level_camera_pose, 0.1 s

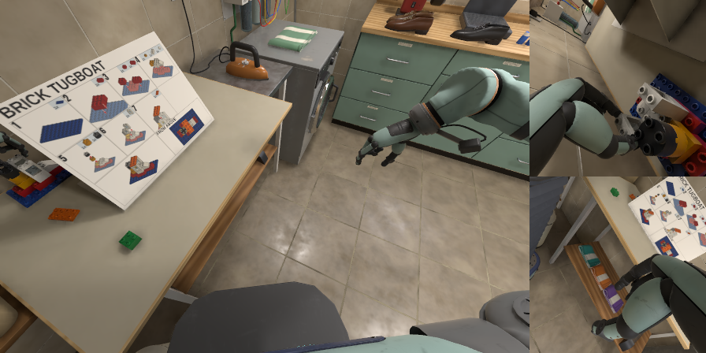R 261 369 312, 0 100 -1, -100 0 7, 32, tips 12 9 104, 13 69 105, 5 37 62. L -658 413 353, -13 99 9, -46 2 -89, 16, tips 12 -18 105, 13 -56 106, 5 -38 53. Base. Camera 1393, 1 81 59, 100 -1 0
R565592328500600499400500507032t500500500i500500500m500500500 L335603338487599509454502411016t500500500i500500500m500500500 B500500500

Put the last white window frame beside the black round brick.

R565592328500600499400500507031t500499500i500499500 L336603338487599509453502412017t500501500i500499500
